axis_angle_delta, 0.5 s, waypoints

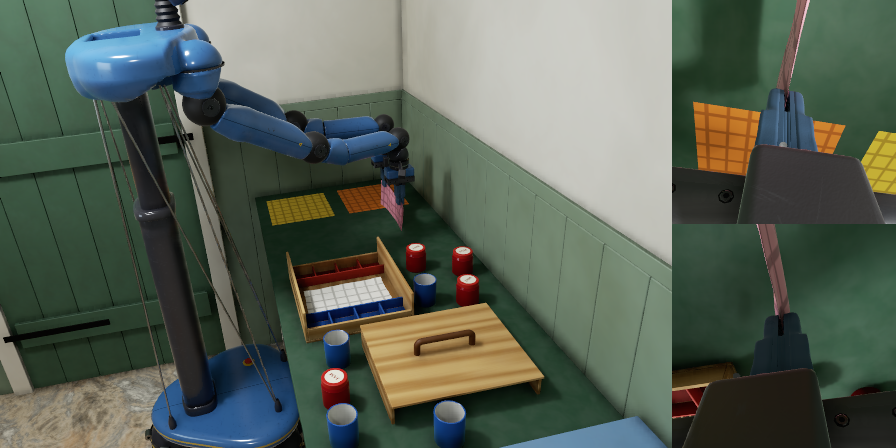R 685 -50 153, 0 0 -100, 100 -8 0, 2. L 696 120 154, 0 0 -100, -100 7 0, 2. Base. Camera 36 -1740 955, 21 87 -44, 96 -27 -8

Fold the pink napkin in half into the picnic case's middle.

right position: 0.0 0.0 5.0; rotation: -0.72 0.64 -0.27 0.2; gripper: 0.4
left position: 0.0 0.0 4.8; rotation: 0.45 -0.79 0.41 0.1; gripper: 0.5
base: 0.0 0.0 0.0
